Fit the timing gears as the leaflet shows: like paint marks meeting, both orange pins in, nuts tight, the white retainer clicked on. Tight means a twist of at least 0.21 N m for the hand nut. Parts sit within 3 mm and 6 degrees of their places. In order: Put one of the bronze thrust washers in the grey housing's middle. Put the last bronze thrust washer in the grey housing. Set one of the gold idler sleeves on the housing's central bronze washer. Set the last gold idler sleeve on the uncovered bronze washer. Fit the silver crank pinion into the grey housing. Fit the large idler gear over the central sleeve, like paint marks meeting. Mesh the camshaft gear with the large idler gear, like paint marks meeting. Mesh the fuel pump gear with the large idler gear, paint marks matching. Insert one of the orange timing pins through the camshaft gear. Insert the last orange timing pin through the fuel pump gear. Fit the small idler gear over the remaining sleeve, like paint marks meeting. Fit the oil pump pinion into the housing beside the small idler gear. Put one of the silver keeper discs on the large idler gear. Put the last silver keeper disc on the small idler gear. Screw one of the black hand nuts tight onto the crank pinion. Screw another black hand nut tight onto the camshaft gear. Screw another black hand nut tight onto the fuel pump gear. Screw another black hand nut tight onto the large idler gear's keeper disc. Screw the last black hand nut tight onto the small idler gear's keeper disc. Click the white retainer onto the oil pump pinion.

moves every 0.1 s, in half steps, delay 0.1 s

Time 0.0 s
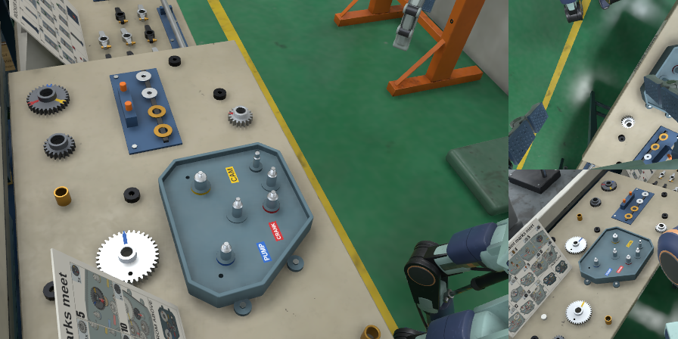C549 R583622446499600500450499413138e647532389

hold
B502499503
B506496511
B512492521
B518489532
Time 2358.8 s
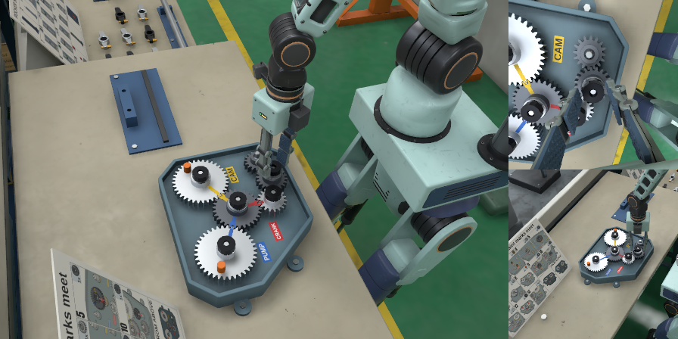C549 R524679410500600500572500570040e570535416

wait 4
R500500500500500500478
hold
hold
hold
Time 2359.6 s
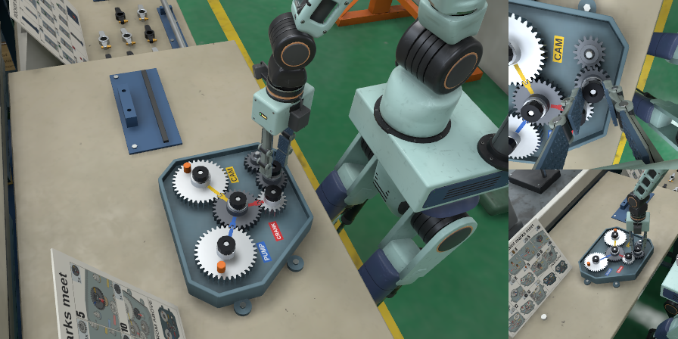C549 R524679410500600500572500570032e570535416

hold
hold
hold
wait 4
R500500500500500500515
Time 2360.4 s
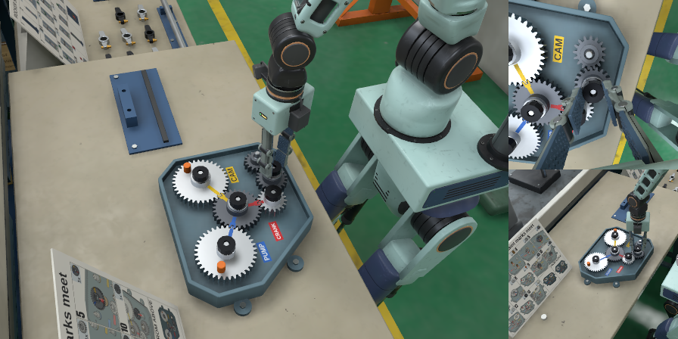C549 R524679410500600500572500570031e570535416

R500500500500500500509
hold
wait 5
R500500500500500500478
hold
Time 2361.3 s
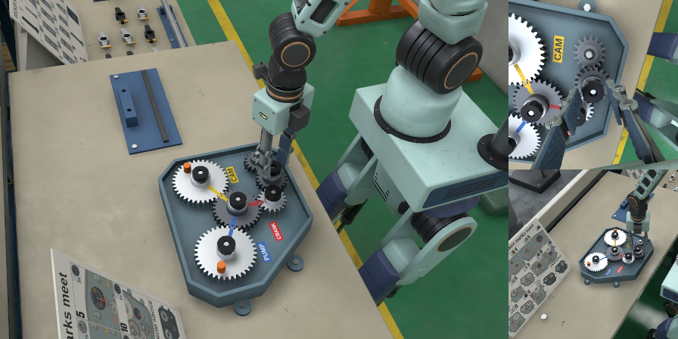C549 R524679410500600500572500570041e570535416

hold
hold
hold
hold
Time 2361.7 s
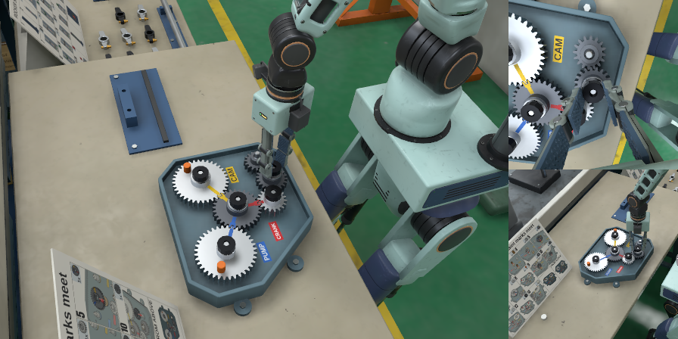C549 R524679410500600500572500570032e570535416

hold
hold
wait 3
R500500500500500500515
R500500500500500500509
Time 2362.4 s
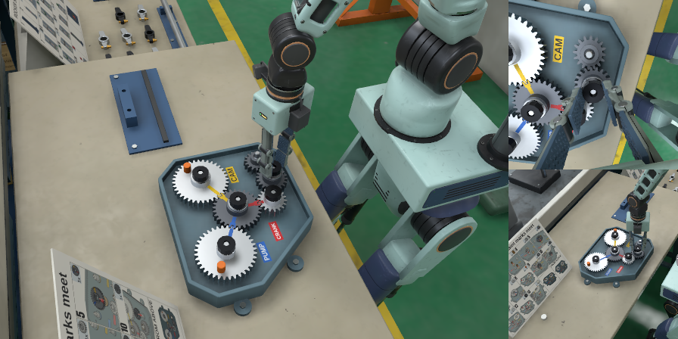C549 R524679410500600500572500570031e570535416

hold
hold
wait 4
R500500500500500500478
hold
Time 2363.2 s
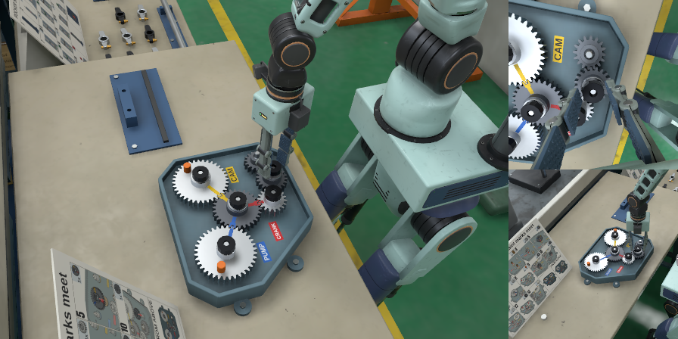C549 R524679410500600500572500570040e570535416

hold
hold
hold
hold
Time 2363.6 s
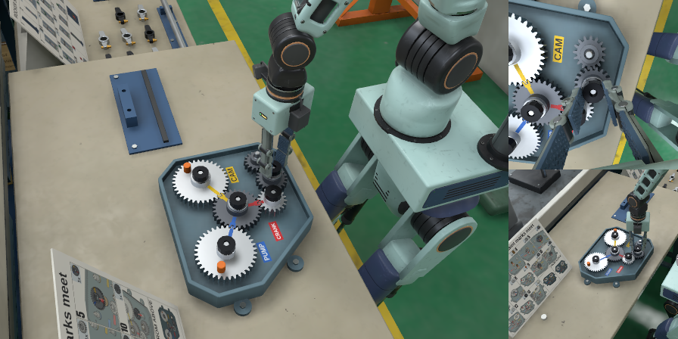C549 R524679410500600500572500570032e570535416

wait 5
R500500500500500500514
R500500500500500500509
hold
hold
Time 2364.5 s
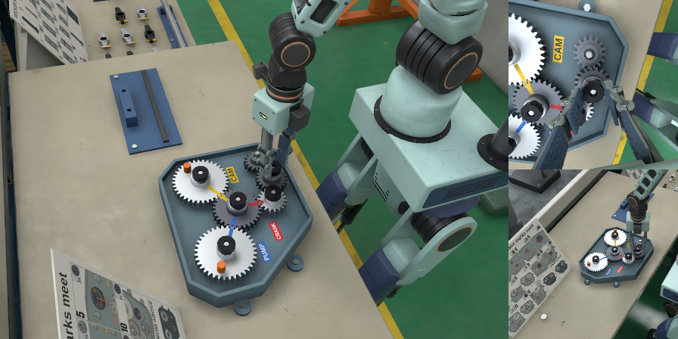C549 R524679410500600500572500570039e570535416

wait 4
R500500500500500500478
hold
hold
hold
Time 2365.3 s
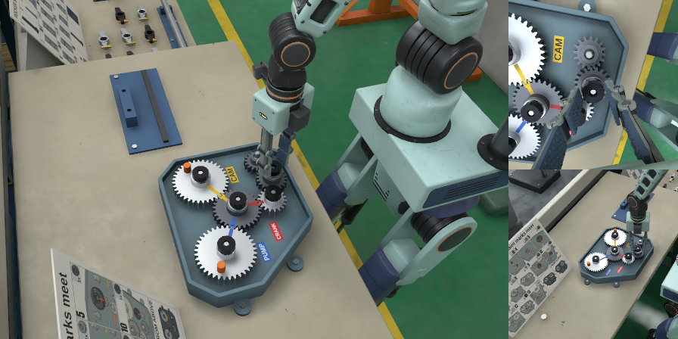C549 R524679410500600500572500570033e570535416

hold
hold
hold
hold
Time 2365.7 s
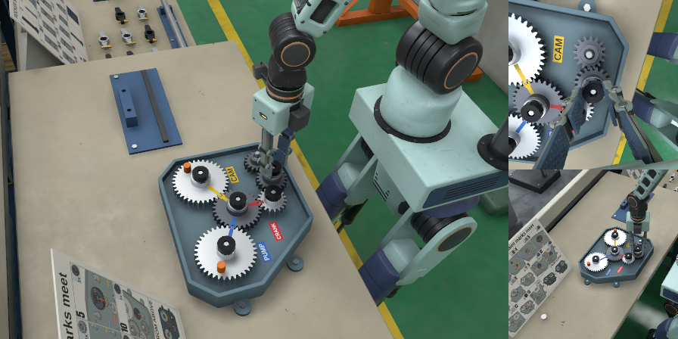C549 R524679410500600500572500570031e570535416

hold
hold
hold
R500500500500500500514
R500500500500500500509
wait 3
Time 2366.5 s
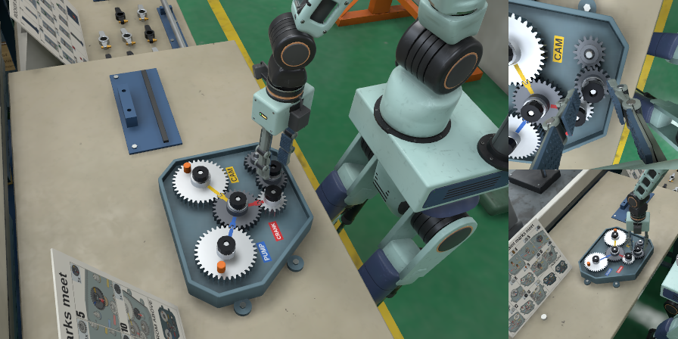C549 R524679410500600500572500570045e570535416

hold
hold
hold
hold
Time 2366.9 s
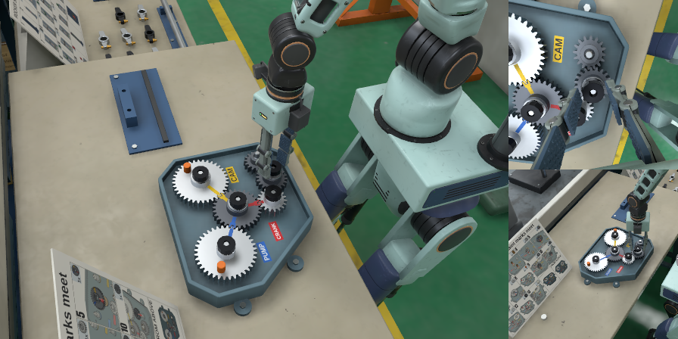C549 R524679410500600500572500570040e570535416

hold
hold
hold
R500500500500500500478
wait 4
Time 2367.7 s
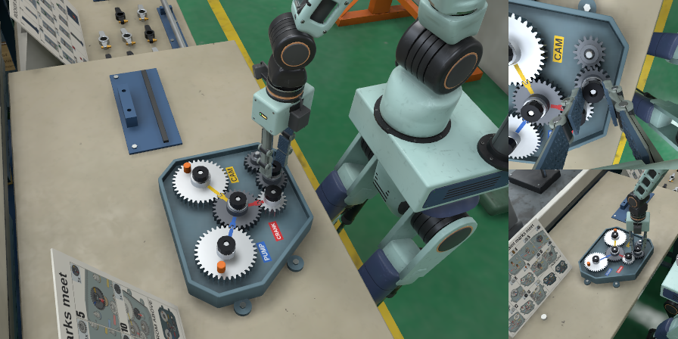C549 R524679410500600500572500570032e570535416

hold
hold
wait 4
R500500500500500500514
R500500500500500500509
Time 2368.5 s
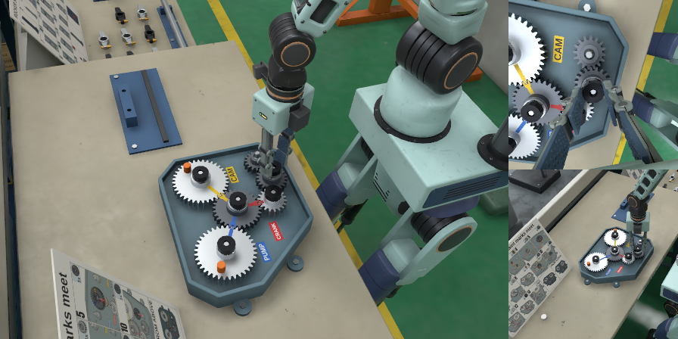C549 R524679410500600500572500570031e570535416

hold
hold
hold
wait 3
R500500500500500500478
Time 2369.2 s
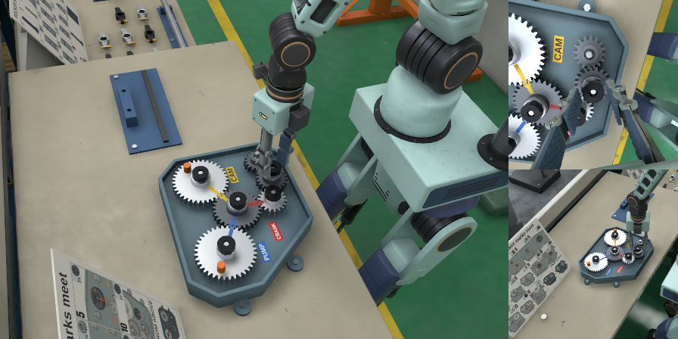C549 R524679410500600500572500570041e570535416

hold
hold
hold
hold
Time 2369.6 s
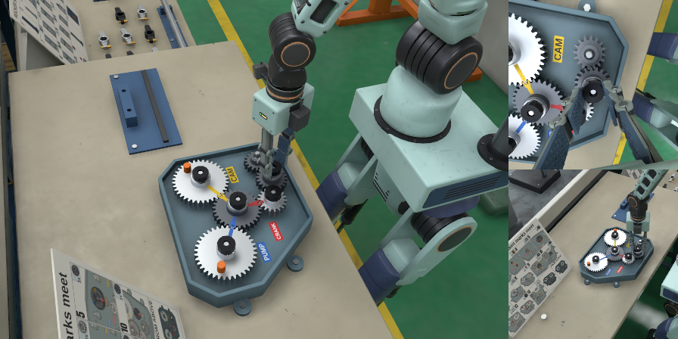C549 R524679410500600500572500570032e570535416

hold
hold
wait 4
R500500500500500500514
R500500500500500500509
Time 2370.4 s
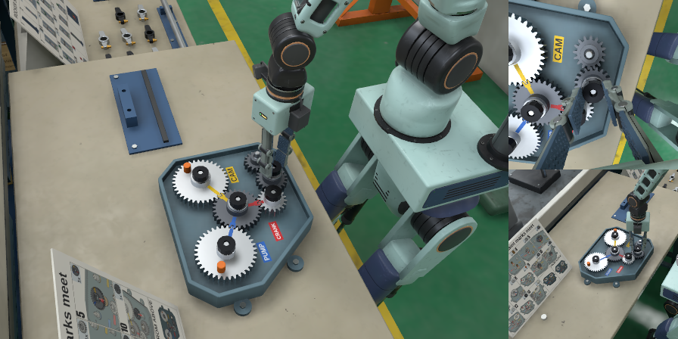C549 R524679410500600500572500570031e570535416

hold
hold
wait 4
R500500500500500500478
hold
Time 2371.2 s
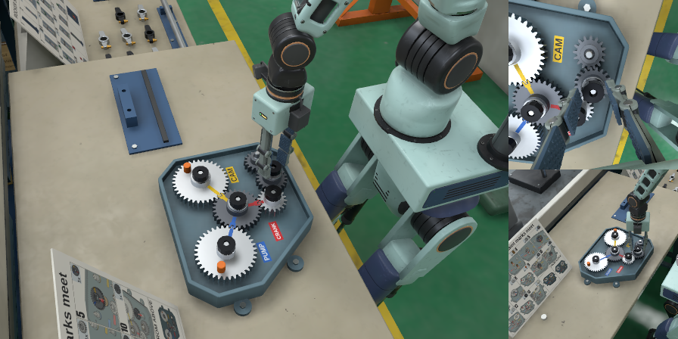C549 R524679410500600500572500570040e570535416

hold
hold
hold
hold
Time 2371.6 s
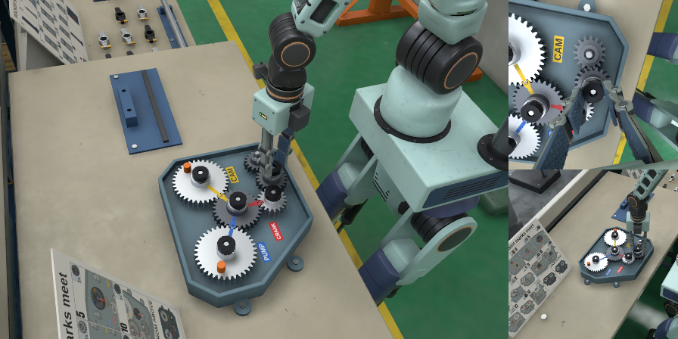C549 R524679410500600500572500570032e570535416

hold
hold
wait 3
R500500500500500500514
R500500500500500500509
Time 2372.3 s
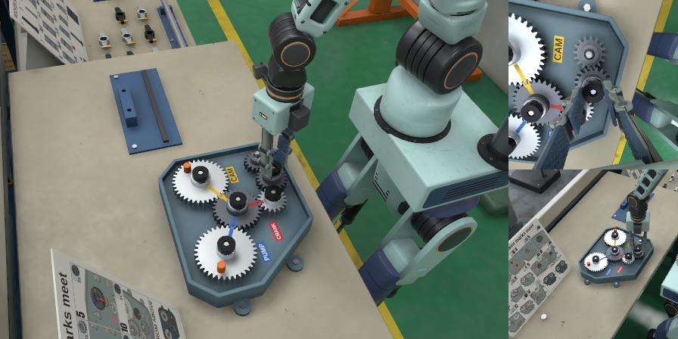C549 R524679410500600500572500570031e570535416

hold
hold
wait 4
R500500500500500500478
hold
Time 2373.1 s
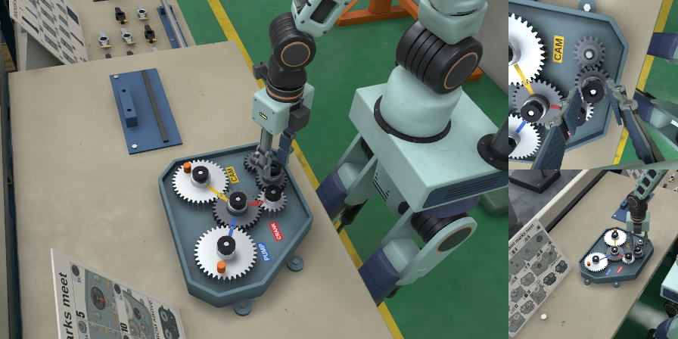C549 R524679410500600500572500570040e570535416

hold
hold
hold
hold
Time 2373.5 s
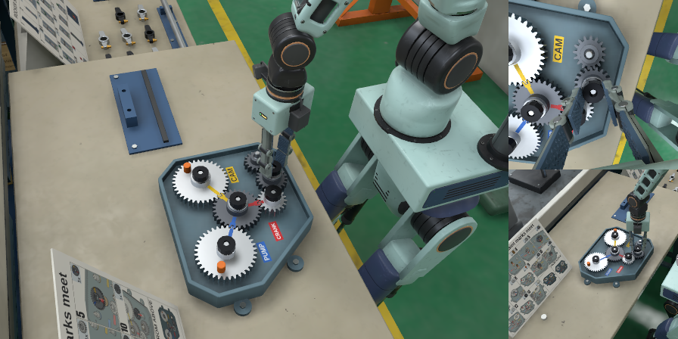C549 R524679410500600500572500570032e570535416

hold
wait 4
R500500500500500500515
R500500500500500500509
hold
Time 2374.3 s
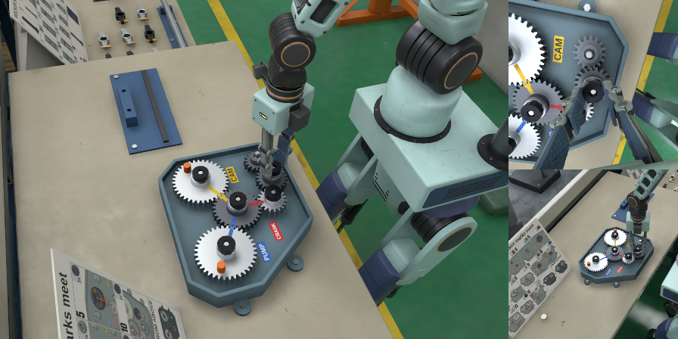C549 R524679410500600500572500570032e570535416

hold
hold
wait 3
R500500500500500500478
hold
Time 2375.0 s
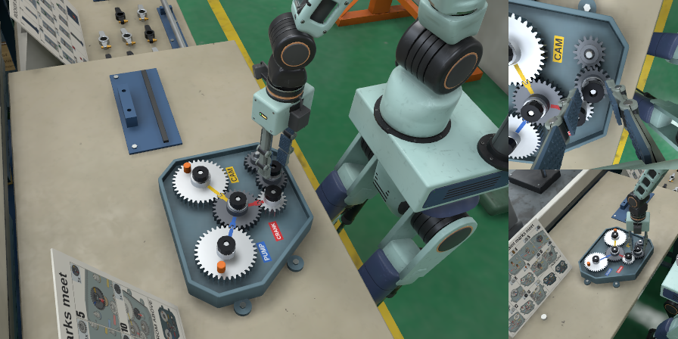C549 R524679410500600500572500570041e570535416

hold
hold
hold
hold
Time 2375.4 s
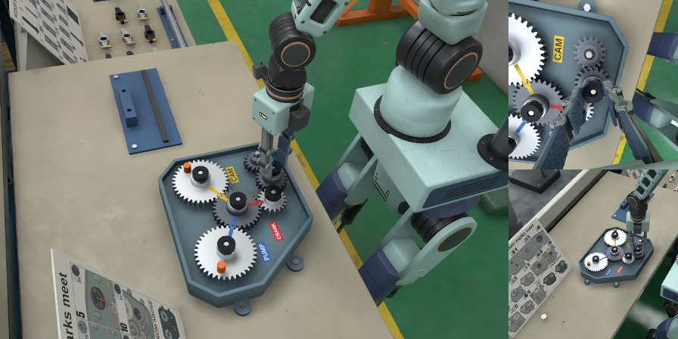C549 R524679410500600500572500570032e570535416

hold
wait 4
R500500500500500500514
R500500500500500500509
hold
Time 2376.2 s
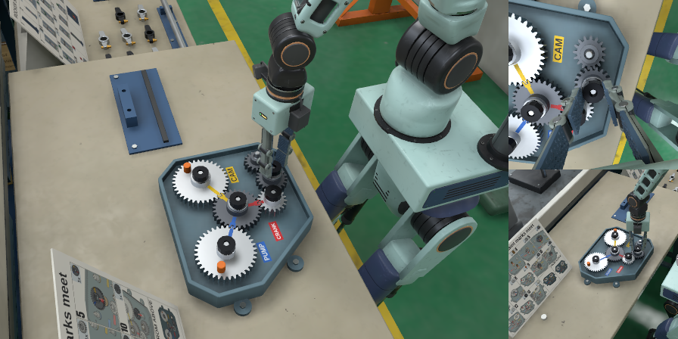C549 R524679410500600500572500570036e570535416

hold
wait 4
R500500500500500500478
hold
hold
